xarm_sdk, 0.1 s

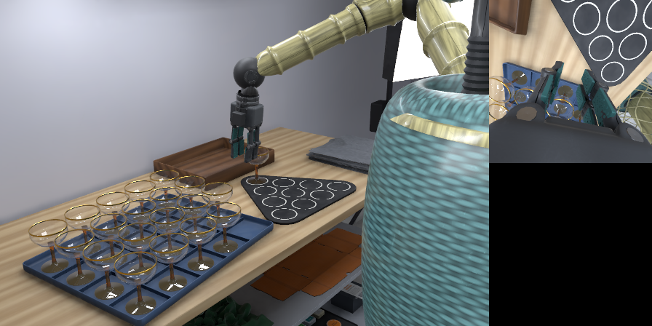R 745 -207 173, 11 1 -99, -98 -15 -11, 36. Camera -215 770 631, 66 -67 -34, -72 -69 -3
arm.set_servo_cartesian([744.8, -206.7, 173.3, -173.6, -0.1, -81.3])
arm.set_gripper_position(270)

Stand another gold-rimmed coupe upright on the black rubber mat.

arm.set_servo_cartesian([724.0, -159.1, 174.9, -173.8, 0.2, -81.2])
